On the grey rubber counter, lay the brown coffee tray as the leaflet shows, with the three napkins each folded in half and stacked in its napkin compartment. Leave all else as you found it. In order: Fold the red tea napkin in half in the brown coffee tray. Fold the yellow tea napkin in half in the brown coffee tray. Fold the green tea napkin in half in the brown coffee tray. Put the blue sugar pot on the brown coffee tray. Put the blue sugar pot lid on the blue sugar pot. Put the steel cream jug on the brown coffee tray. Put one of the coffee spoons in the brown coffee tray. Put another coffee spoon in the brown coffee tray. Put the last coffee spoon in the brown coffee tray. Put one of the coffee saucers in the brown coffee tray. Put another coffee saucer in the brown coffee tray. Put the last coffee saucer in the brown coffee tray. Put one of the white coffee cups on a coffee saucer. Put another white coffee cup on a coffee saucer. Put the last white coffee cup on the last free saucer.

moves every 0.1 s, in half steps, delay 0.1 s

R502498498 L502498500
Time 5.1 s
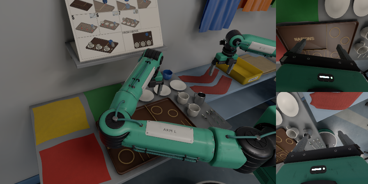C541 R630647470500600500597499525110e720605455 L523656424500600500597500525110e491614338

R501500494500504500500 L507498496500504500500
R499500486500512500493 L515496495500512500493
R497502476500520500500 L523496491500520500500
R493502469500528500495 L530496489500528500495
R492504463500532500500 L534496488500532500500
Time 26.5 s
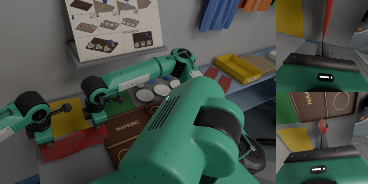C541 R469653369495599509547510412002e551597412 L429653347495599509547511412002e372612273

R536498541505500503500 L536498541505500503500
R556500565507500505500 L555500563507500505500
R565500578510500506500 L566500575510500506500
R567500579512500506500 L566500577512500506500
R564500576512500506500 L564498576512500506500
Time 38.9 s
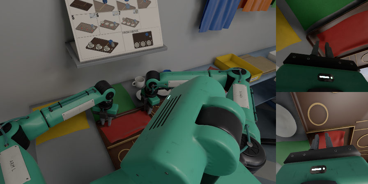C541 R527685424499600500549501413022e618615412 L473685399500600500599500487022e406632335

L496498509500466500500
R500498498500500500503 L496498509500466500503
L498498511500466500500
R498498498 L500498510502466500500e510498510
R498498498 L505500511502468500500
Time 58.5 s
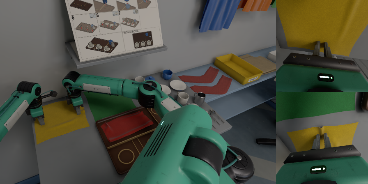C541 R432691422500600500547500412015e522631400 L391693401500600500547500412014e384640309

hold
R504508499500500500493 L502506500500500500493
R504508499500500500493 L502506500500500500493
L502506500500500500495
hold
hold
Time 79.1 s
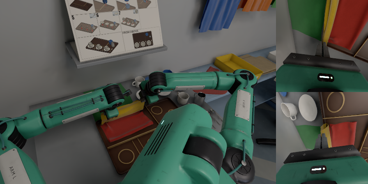C541 R518668426478589540542546422002e622616408 L473669401478589540541546421002e404628335

R515522466502500502500 L515524466e502506502
R515524468502500502500 L515526468502500502500
R516526470502502502500 L515528468502500502500
R516526470504502501500 L513528468502500502500
R516526470504500501500 L512526471502500502500
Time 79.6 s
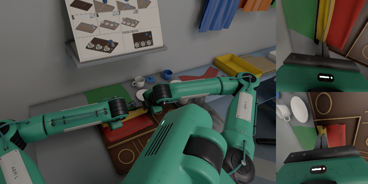C541 R522675418477587543541549423002e626618407 L477676393476587543541549423002e404630335

R514524470 L512524471502500502500
R512524473 L512522473
R513522475502500502500 L512522473
R513520475 L510520473502500502500
R513520475 L511520475
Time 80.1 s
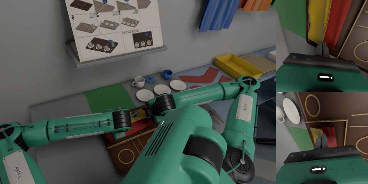C541 R526681411476586545541551424002e629622406 L481682386476586544540550423002e405634336

R510516479 L510516479
R507510484 L505512485
R504504491 L502504489
L501500494
hold
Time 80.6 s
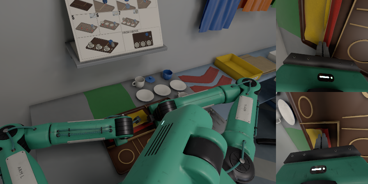C541 R528685407476586545541551424002e630624405 L483686383475586545540551424002e406637336

R500498498
R500498498502500500510 L500498498502500500510
R500498498502500500506 L500498498502500500506
L499498496
hold
R499496496500500500513 L500498498500500500512
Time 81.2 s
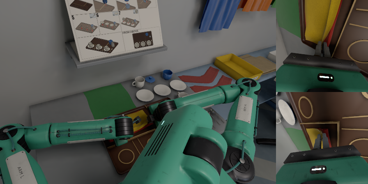C541 R528685407476586545541551424006e630625405 L483686383475586545540551424007e406637336

L500496498
R499494496500500500510e498494500 L499494496500500500515
R501494496e500494500 L501494496
R501492494e500494500 L501494494
R503488493 L502490491
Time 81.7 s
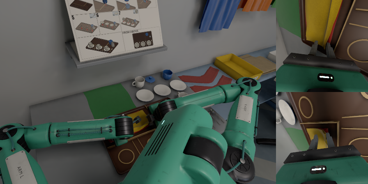C541 R528684407476586545541551424029e630624405 L483685382475586545540551424030e406636336

R504482489498500498500 L504482489498500500500
R502476489 L504476491498500498500
R502472491498500498500e498494498 L503472493498500498500e500470500
R498466500495500497500e498482498 L496466501495500497500e497448495
R492460510493500497500e494474499 L492460510493500497500e494448491
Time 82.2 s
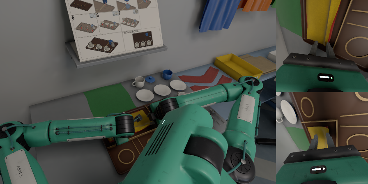C541 R529680405476587544541550424029e631622405 L484681381476587544541550423030e407633337

R484466520495500497500 L484468518493500497500e487472489
R478478530495500497500 L479480527495500497500e487488489
R470490541 L470490541
R465496553 L465496555
R465498553 L467498553
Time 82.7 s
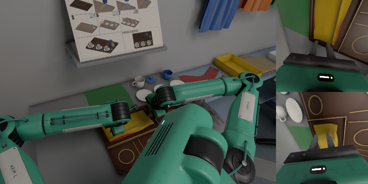C541 R525673412479589539542545421029e627617406 L479674387478589540542545421030e404625334

R473498543 L472498541
R483498524 L481496525
R494496508
hold
hold
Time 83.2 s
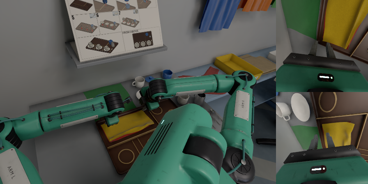C541 R519673422479589539542545421029e622618408 L473674397478589539541545421030e403626333

R489504515 L489504515
R477510534 L477510534
R465516555502500502500e464502514 L465516555502498500500
R460518566502500502504 L460518568502500500504
R457518573500500500500 L457518573500500500500
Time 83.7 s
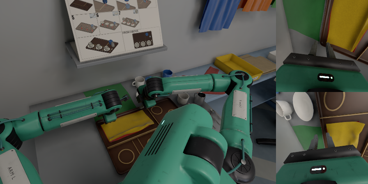C541 R514675428478589540542545421029e618618410 L469676404478589540542546421030e403627333

R457520575495500497509 L457520575498500498512
R456522578491500496500 L456522578492500494500
R456522578488500492508e462510515 L456522578488500492508e525512521
R460520570486500491500e426508519 L461518572486500491500e534506525
R464518559483500489504e423506515 L467516563483500489504
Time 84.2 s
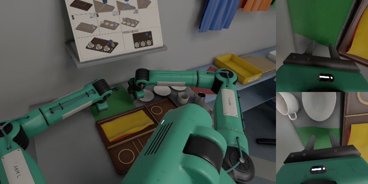C541 R503681449481592534544539419051e605621415 L457682424481592534543539419051e406632336

R473518545479500488500 L474516549479500488500
R483516533477500487503 L478514538477500487503
R486512521475500487500 L484512530477500487500
R489512515475500487500 L488512521477500487500
R492512510479500488500 L493510514479500488500
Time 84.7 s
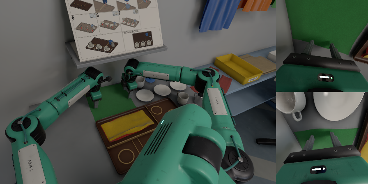C541 R497686461492599515547517413058e587623418 L450687437491599515547517413058e417634344

R495512505483500489500 L495510507483500489500
R498506500488500494500 L498508500488500492500
R500504498493500495500 L500504498493500495500
L499500496
hold
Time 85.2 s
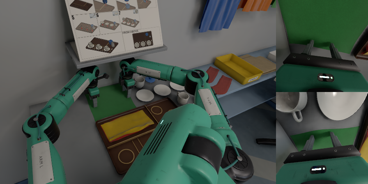C541 R495689463500600500548500412058e577626418 L449690440500600500547500412058e426636349

hold
hold
R499498496 L499500496
R498500492 L499502494
R498502492 L499504494
R499504494 L499506494
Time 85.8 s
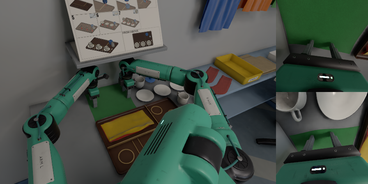C541 R495690462500600500548500412058e577626418 L449691439500600500547500412058e425637349

R499506496 L501506496
R499508496 L501508496
R499506496 L502506498
R499502496 L499504496
R500504498
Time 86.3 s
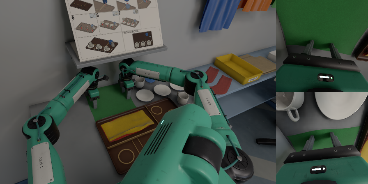C541 R495691462500600500548500412058e577627418 L449693439500600500547500412058e425638349

L500502498
hold
hold
R499504496500500500492 L500502498500500500492
hold
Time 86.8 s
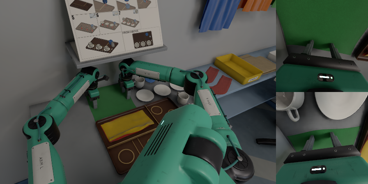C541 R495691462500600500548500412058e576627418 L449693439500600500547500412058e425638349

hold
hold
R500504498500500500492 L500502498500500500492
hold
hold
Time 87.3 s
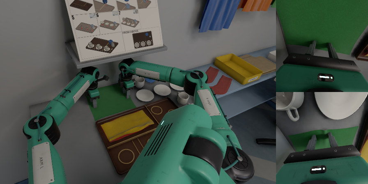C541 R495691462500600500548500412043e576627418 L449693439500600500547500412042e426638349

R500504498500500500492 L499502496500500500493
hold
hold
R500504498500500500492 L500502498500500500492
hold
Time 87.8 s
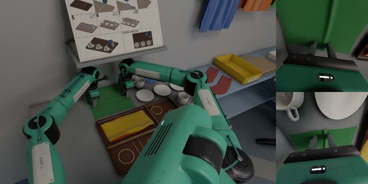C541 R495691462500600500548500412028e576627418 L449693439500600500547500412028e425638349

R502504498500500500491 L500502498500500500492
hold
hold
R500504498500502500492 L498502498500500500492
hold
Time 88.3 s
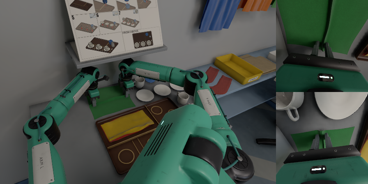C541 R495691462500600500548500412013e577627418 L449693439500600500547500412013e426638349

hold
R500504500500500500494 L500502498500500500494
R500504500500500500494 L500502498500500500494
R502504500500500500495 L498502498500500500495
hold
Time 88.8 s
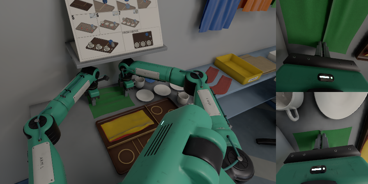C541 R495691462500600500547500412003e576627418 L449693439500600499547500412004e426638349

hold
R502504500500500500500
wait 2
L498498498
L498496498500498500510
L498494498500498500507
L500492498500500500517
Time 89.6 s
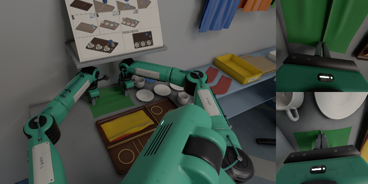C541 R495691462500600500547500412002e577627418 L449693439500600499547499412011e426638349

L498494502
L497496505500500500527
L495498505
L495498505
hold
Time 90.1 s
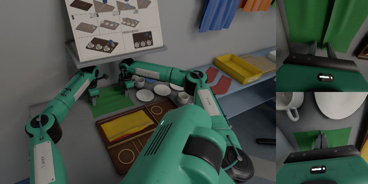C541 R495691462500600500547500412002e577627418 L448692440500600499547499412035e427637350

L500500500
L500502498
L502506498
L502506498
L500506498
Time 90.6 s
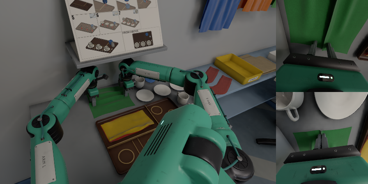C541 R495691462500600500547500412002e577627418 L448693441500600499547499412035e428638350

hold
hold
L500504498500500498492
hold
hold
L501504496
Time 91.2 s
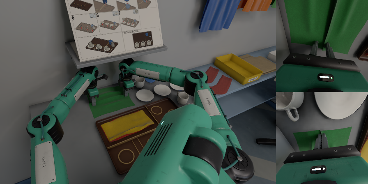C541 R495691462500600500547500412002e577627418 L448693441500600499547499412027e428638350

L501504496498500500493
hold
hold
hold
L501504496500500500492
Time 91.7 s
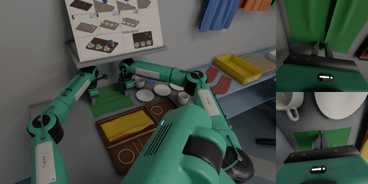C541 R495691462500600500547500412002e577627418 L448693441500600499547499412021e428638350

hold
hold
hold
L501504496498500498494
L501504496498500498494
L501504496500500500495e505496503
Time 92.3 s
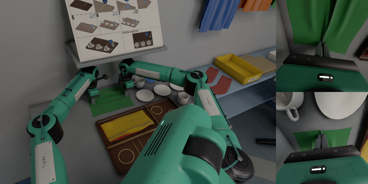C541 R495691462500600500547500412002e577627418 L448693441500600499547499412005e428638350

hold
hold
hold
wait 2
R502498500505500503500 L499498496502500502500
R502492500510500506500 L499492496509500504500
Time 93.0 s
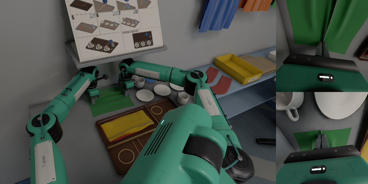C541 R495691462500600500547500412002e577626418 L448693441499600500547500412002e428637350

R502484498516500509500 L501482496516500509500
R499476496521500510500 L501472494521500512500
R501474496523500511500 L500470492525500513500
R502474498525500513500 L500474492526500515500
R501476496528500516500 L502478491528500514500
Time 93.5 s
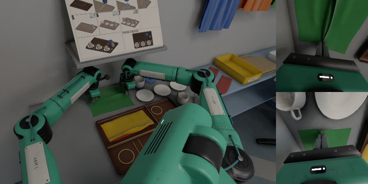C541 R495688462492599514547516413002e585624418 L448688440491599515547517413002e419634345

R503478495530500516500 L504478489530500516500
R504474491530500516500 L505476485530500516500
R505468487528500514500 L506470482528500514500
R508458480523500513500 L511462475523500511500e478476482
R513450475521500510500 L516452470519500510500
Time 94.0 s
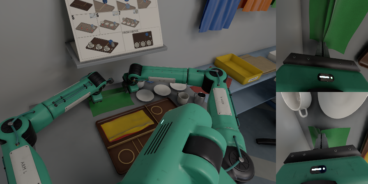C541 R496681460479590539542544421002e597621417 L450682438478589539542545421002e409631339

R517444467518500508500 L518446463516500509500
R518446463514500507500e534478488 L519446459512500508500
R522448460505500503500 L522448454
R527450457498500498500 L526452453498500500500
R529454455495500497500 L532456450495500497500
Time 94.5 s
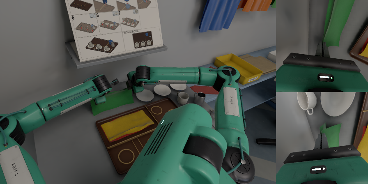C541 R501668452472582551539558428002e608615413 L455669429472582551538558428002e405623335

R530460452495500497500 L534460449495500497500
R530470452493500495500 L531470448493500497500
R533478454493500495500 L532480450491500496500e504480499
R531486454490500494500 L532486452491500496500e504486501
R529488457490502494500 L531488454491500496500e505494503
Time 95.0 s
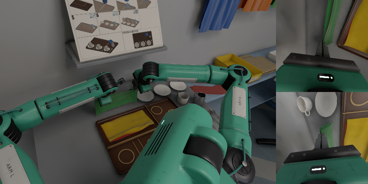C541 R509659440475585546540553425002e615612410 L463660416475585546540553425002e404618333

R525492464490500494500 L524494460491500496500e503502503
R518498471493500495500 L516498470491500496500e502498502
R512504479493500497500 L511506477493500495500e500502500
R508508482495500497500 L508510482495500497500e500508502
R503508487 L504510489498500498500
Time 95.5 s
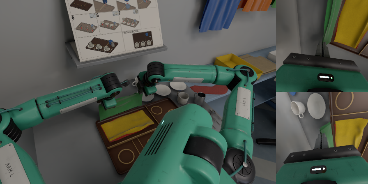C541 R515658432478589540542546422002e619611408 L470659407478589540542546421002e405616333

R501508494498500498500 L501508494498500498500
hold
R500500498 L499500496
hold
hold
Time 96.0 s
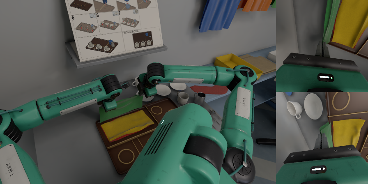C541 R515660430479590538543543421002e619611408 L470661406479590538542544421002e405618334

hold
hold
hold
hold
hold
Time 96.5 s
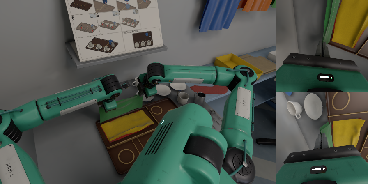C541 R515660430479590538543543421002e619611408 L470661406479590538542544421002e405618334

hold
hold
hold
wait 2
R501506496502500500500 L500504498
R501514496 L499512496502500502500
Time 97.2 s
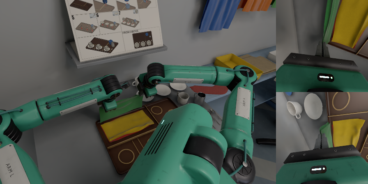C541 R515660430479590538543543421002e619611408 L470661406479590538542544421002e405618334

R503520493502500502500 L503520493
R504522489502500502500 L504524489502500502500
R510520479504502501500 L510522479502500502500
R514518472 L512518471502500502500
R517518465502500502500e513502493 L515518466502500502500
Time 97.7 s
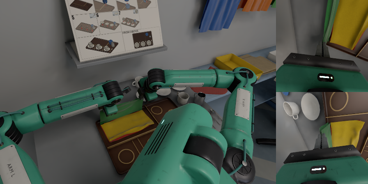C541 R517665428478589540542546421002e621614408 L471666404478589540542546421002e404620334

R517520465e517506494 L516520464
R517520465502500502500e513510495 L517524465502500502500
R515524468504500501500 L515524468502500502500
R515528468 L513528468502500502500
R515526468502500502500 L513526468504500501500
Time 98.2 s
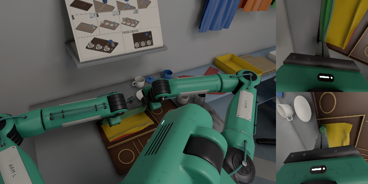C541 R521671420477588542541548423002e625616407 L476672396477588542541548422002e404623334

R516524470502500502500 L513526468
R514522470504500501500 L514522470503500503500
R514522472 L514522470
R513520475 L512522473502500502500
R513520475502500502500 L512520473502500502500
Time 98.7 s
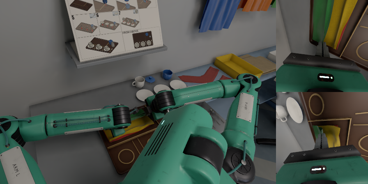C541 R525678412476586544541551424002e628620406 L480679388475586544540551424002e405627335

R513518475504500501500 L511518475502498502500
R510512479 L508512480502500502500e503502503
R507508484 L505508485502500502500
hold
hold
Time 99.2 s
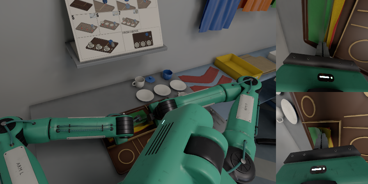C541 R528683407475585546541552425002e630622405 L483684383474585546540553425002e407628337

hold
hold
R500498498502500502510 L499498496500500500510
R500498498502500500505 L499498496500500500505
R501496496500500500508 L499498496500500500514
L501496496
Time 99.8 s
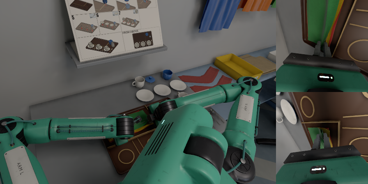C541 R528683407475585546540553425005e630622405 L483684383474585546540553425009e407628337

R501494494500500500519 L501494496500500500519
R501494494 L501494496
R501494494500500500505 L501494494500500500505
R502492491 L502492491
R504486491498500498500 L504486491500500498500
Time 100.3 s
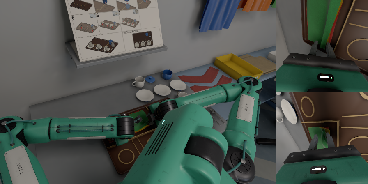C541 R528682406475585546540553425030e630622405 L483683382474585546540553425030e407628337

R504478489 L506480488497500497500
R502470491495502497500e500480498 L504472489495500497500
R499462496493500495500e497472497 L501464496493500495500
R497456503490500494500 L497456503491500496500
R494448508488500494500 L494448510488500494500
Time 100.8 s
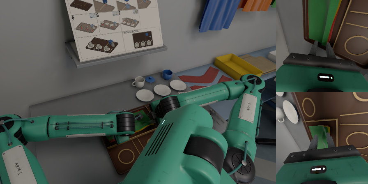C541 R529676405477587543541549423030e631618404 L484677380476587543541549423030e407625336

R490440512488500494500 L490440512488500494500
R489434515490500494500 L489436515490500494500
R489436515493500495500 L489436515493500495500
R490448512493500497500 L492448512493500497500
R494464510495500497500 L496464509495500497500
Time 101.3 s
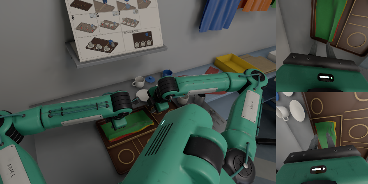C541 R527661408481592535543539419030e629611404 L482662384481592535543540419030e405619334

R497482505 L497482505
hold
R499498496
hold
hold
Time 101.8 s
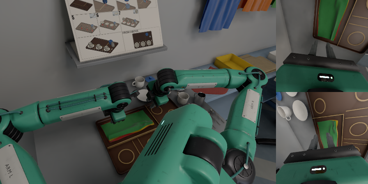C541 R526657410483593533544537418030e627609404 L481658386482593533544537418030e406617334

R491516506e491500506 L498516509e500506500
R481536515e480506513 L497536521e501518504
R472554523498500498500e469516519 L493554534498500498500e504532509
R470564523496500499500e466522522 L492562537496500499500e504538507
R476562520498500498500 L493562532498500498500
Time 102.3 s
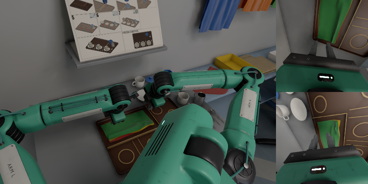C541 R523663413483593532544536418030e624611406 L481664390482593532544536418030e406620335

R483558514498500498500 L497558521498500498500
R488554509 L496554511
R494550508 L495550507
R497540503 L497540503
R500528498 L500530498
